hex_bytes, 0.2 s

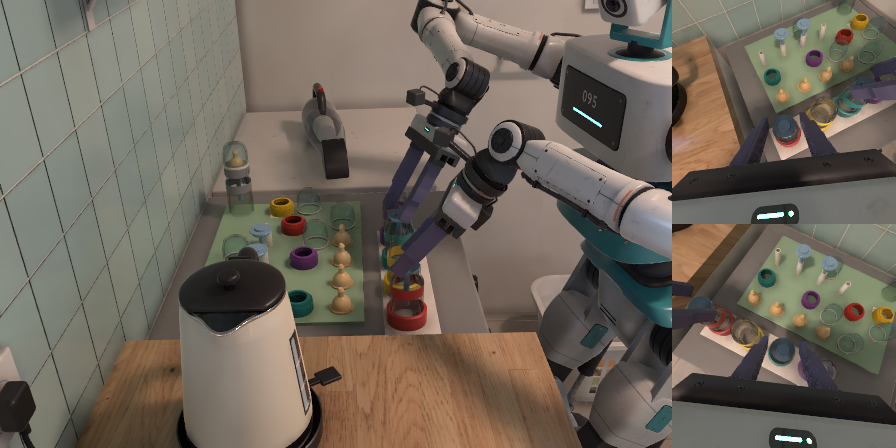R 92 551 1090, -48 87 -16, -32 0 95, 58. L 90 551 912, -57 80 20, 34 0 94, 58. Base. Camera 679, -2 47 88, 100 4 0

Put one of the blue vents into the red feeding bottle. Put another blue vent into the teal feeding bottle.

8008008008008008008CA8008008008008008008C9800800800
